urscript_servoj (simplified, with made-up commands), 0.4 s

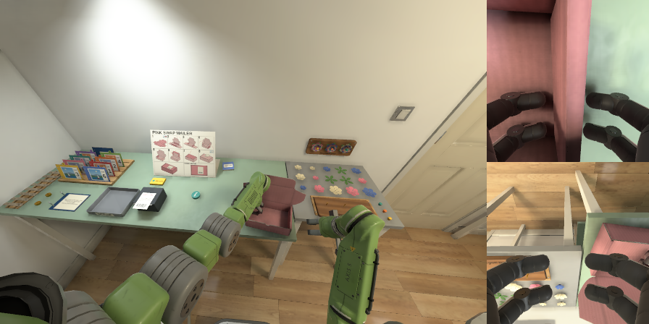R joints 17 -34 59 102 140 131 28, 446 -280 170, 41 0 -91, 0 100 0, 34, tips 18 -25 130, 18 25 131, -18 25 131, -18 -25 131. L joints -24 47 3 34 137 101 73, 623 10 5, 8 18 -98, 19 96 20, 39, tips 18 25 131, 18 -30 129, -18 -30 130, -18 24 131. Torso joints 733. Base. Camera 116 4 789, 75 5 -65, 6 -100 0
right: servoj([0.3052, -0.5907, 1.0288, 1.7836, 2.4417, 2.2831, 0.4971])
right: rq_move(186)
right: set_thumb([0.018, -0.025, 0.130])
right: set_index([0.018, 0.025, 0.131])
right: set_middle([-0.018, 0.025, 0.131])
right: set_ring([-0.018, -0.025, 0.131])
left: servoj([-0.4187, 0.8154, 0.0521, 0.5887, 2.3945, 1.7625, 1.2676])
left: rq_move(177)
left: set_thumb([0.018, 0.025, 0.131])
left: set_index([0.018, -0.030, 0.129])
left: set_middle([-0.018, -0.030, 0.130])
left: set_ring([-0.018, 0.024, 0.131])
set_torso([0.733])
set_base([0.000, 0.000, 0.0000])

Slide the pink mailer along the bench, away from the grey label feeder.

right: servoj([0.3059, -0.5964, 1.0316, 1.7892, 2.4403, 2.2860, 0.4949])
right: set_thumb([0.018, -0.024, 0.131])
right: set_ring([-0.018, -0.025, 0.130])
left: servoj([-0.3934, 0.6645, 0.2083, 0.7411, 2.3662, 1.9549, 1.1222])
left: rq_move(164)
left: set_index([0.018, -0.036, 0.134])
left: set_middle([-0.018, -0.027, 0.132])
left: set_ring([-0.018, 0.025, 0.131])
set_base([0.000, 0.000, -0.0002])
